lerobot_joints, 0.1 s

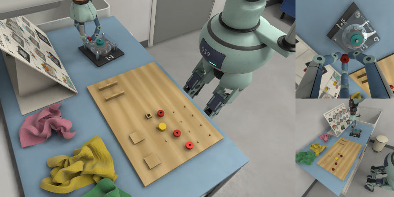R joints 24 43 79 4 52 -141, 533 -239 96, 0 1 -100, -41 91 1, 19, tips 0 -18 146, 15 8 146, -15 8 146. Torso joints 289. Base. Camera 740 479 606, -38 -52 -77, -85 53 6
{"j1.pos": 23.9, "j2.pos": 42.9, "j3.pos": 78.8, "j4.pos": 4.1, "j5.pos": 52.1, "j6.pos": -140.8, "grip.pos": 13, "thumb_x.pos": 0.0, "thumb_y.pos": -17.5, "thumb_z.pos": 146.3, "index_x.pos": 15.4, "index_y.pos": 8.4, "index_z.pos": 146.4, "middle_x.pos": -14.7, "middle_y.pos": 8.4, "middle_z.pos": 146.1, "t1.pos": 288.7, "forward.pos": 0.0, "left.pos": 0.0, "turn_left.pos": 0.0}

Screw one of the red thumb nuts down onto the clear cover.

{"j1.pos": 26.7, "j2.pos": 46.0, "j3.pos": 73.6, "j4.pos": 3.5, "j5.pos": 54.3, "j6.pos": -156.0, "grip.pos": 3, "thumb_x.pos": 0.0, "thumb_y.pos": -10.7, "thumb_z.pos": 143.5, "index_x.pos": 6.2, "index_y.pos": 1.9, "index_z.pos": 141.4, "middle_x.pos": -5.9, "middle_y.pos": 4.1, "middle_z.pos": 142.1, "t1.pos": 288.7, "forward.pos": 0.0, "left.pos": 0.0, "turn_left.pos": 0.0}
